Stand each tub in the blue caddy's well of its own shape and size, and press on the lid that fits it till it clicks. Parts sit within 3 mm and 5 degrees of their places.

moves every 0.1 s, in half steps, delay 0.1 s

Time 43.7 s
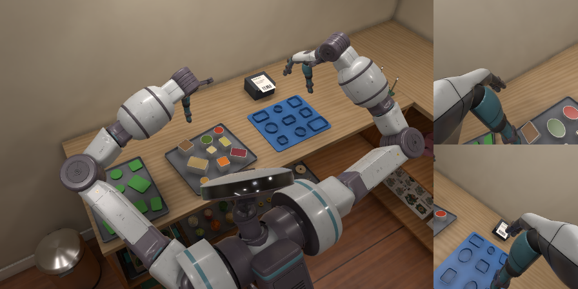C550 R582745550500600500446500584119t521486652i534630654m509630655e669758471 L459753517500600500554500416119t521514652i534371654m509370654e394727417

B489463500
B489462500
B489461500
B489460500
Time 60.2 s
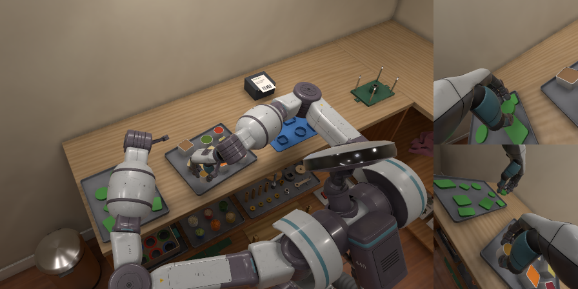C550 R479786462501600501420500561026t522535652i534580654m508582654e584748527 L421780477500600500554500416034t521471653i534417655m509417654e432754344

R561458577t501523493i498489497m500487495e590492540 L582500554
R566476586t501522494e598500539 L582500554
R567490587e607506538 L579500554
R569496586t501525493i498488497m500486495e609512533 L579500554
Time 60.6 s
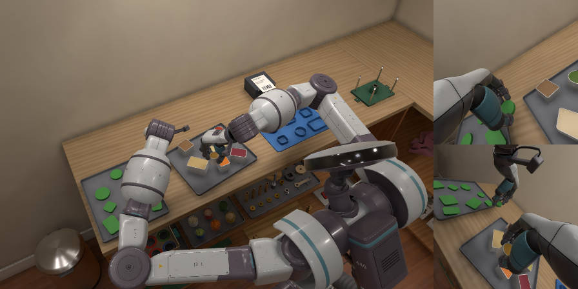C550 R492778479501600501420500561026t522534653i534580654m508582654e605747535 L438780488500600500554500416034t521471653i534417655m509418654e430753357

R571500585t501529491i498487496m500485494e610516527 L581498553
R569500586t502532489i498485495m500483493e608516521 L581500553
R569500586e607516515 L581500553
R569502586e609520511 L580502551
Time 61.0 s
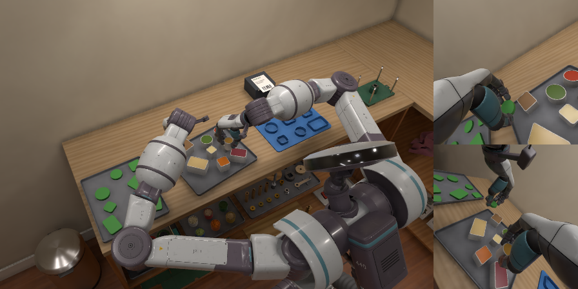C550 R507778497501600501420500560025t522535653i534579654m508582654e628751540 L455780500500600500554500416034t521471653i534417655m509418654e431751373

R569500586e608516505 L580500551e511488576
R569500586e606514499 L580500551e513486580
R569500586e603512494 L581498553e515486580
R570502588e598512490 L581500553
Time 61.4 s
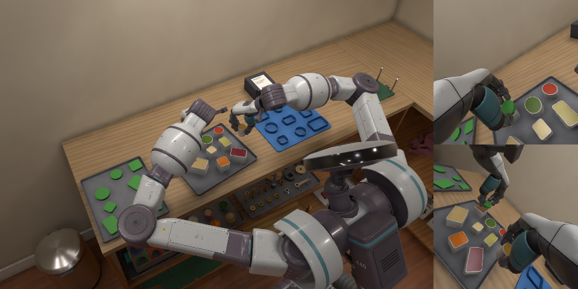C550 R522778516501600501420500560025t522535653i534579654m509582654e650754540 L473780510500600499554499416034t521471653i534417655m509418654e433749390

R570498588e596510487 L579500554
R569500586e589512484 L580502551
R569500586498500501500e583514481 L580500551
R569498586e579508478 L581498553502498499500
